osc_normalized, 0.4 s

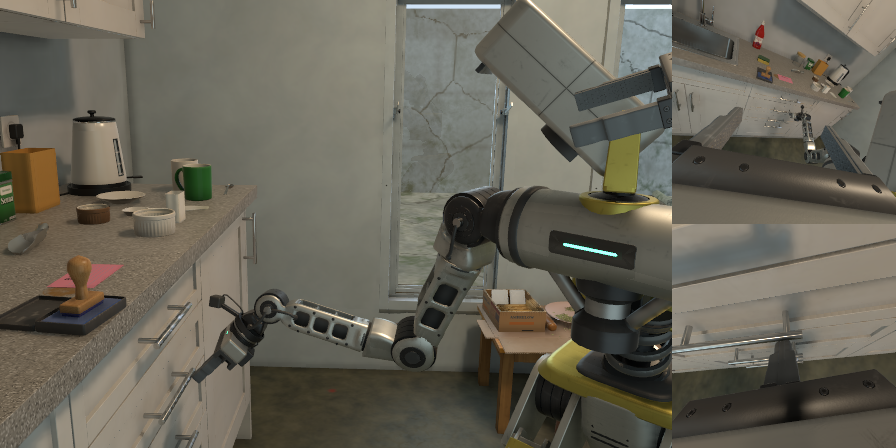R 336 -666 38, 55 -45 -70, -64 -77 0, 0. L 297 66 585, 34 -88 -32, -87 -42 24, 110. Camera 896 352 613, -66 -72 -22, -74 67 1

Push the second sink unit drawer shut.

[-0.037, 0.033, 0.009, -0.004, -0.003, -0.003, 0.27, 0.000, 0.000, 0.000, 0.000, 0.000, 0.000, -1.00]
